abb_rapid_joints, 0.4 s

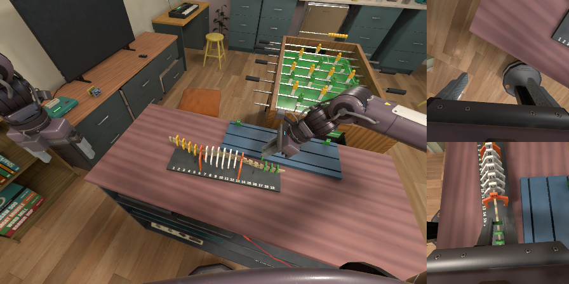R joints 79 73 -87 107 -57 13 -124, 490 -235 173, 19 50 -84, 93 -36 0, 17. L joints 136 58 -136 100 -81 21 124, 472 366 266, 0 0 -100, 0 -100 0, 110. Torso joints 831. Base. Head -7 50. Camera 133 -8 677, 64 -7 -77, -11 -99 0
T_ROB_R: MoveAbsJ [79.1,72.8,-87.3,106.7,-56.7,13.3,-123.5], vmax, fine, tool0;
T_ROB_R: g_MoveTo 17.1;
T_ROB_L: MoveAbsJ [135.6,58.1,-136.4,99.9,-80.6,20.8,124.2], vmax, fine, tool0;
T_ROB_L: g_MoveTo 110.0;
Set_torso [830.7];
Set_base [0.0,0.0,0.0];
Set_head [-6.5,49.8];

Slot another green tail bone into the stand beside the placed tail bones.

T_ROB_R: MoveAbsJ [78.8,72.2,-87.5,106.2,-56.9,13.7,-125.0], vmax, fine, tool0;
T_ROB_R: g_MoveTo 0.0;
Set_base [0.1,0.1,0.0];
